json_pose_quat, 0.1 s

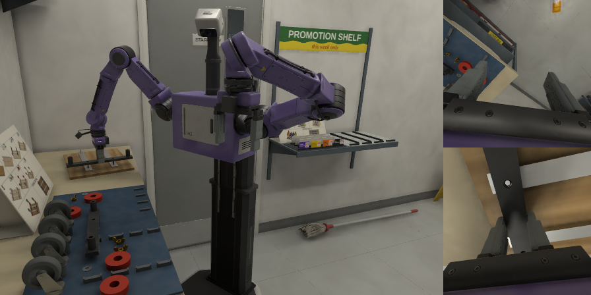R 247 -559 60, 0 0 -100, -39 -92 0, 34. L 438 391 358, 0 0 -100, 0 100 0, 94. Base. Camera 1041 805 550, -76 -58 -27, -61 79 2
{"right": {"position": [0.247, -0.559, 0.060], "rotation": [0.000, -0.980, 0.197, 0.000], "gripper": 0.034}, "left": {"position": [0.438, 0.391, 0.358], "rotation": [0.000, 0.000, -1.000, 0.000], "gripper": 0.094}, "base": [0.000, 0.000, 0.000]}

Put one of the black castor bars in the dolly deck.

{"right": {"position": [0.247, -0.559, 0.059], "rotation": [0.000, -0.980, 0.197, -0.002], "gripper": 0.024}, "left": {"position": [0.437, 0.392, 0.358]}}
